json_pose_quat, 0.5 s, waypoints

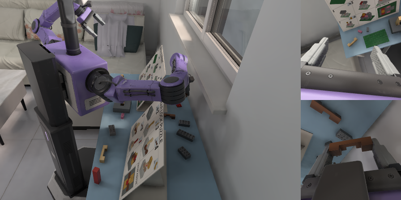R 475 -355 151, 6 -25 -97, 100 3 5, 87. L 310 206 399, 57 -38 -73, -81 -40 -43, 94. Base. Camera -323 -891 822, 57 56 -60, 73 -68 7
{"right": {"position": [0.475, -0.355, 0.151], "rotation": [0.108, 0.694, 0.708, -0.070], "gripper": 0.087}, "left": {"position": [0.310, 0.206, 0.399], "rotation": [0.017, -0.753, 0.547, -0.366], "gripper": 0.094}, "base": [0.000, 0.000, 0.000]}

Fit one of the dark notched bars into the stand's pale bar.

{"right": {"position": [0.395, -0.316, 0.242], "rotation": [0.066, 0.770, 0.630, -0.079], "gripper": 0.077}}
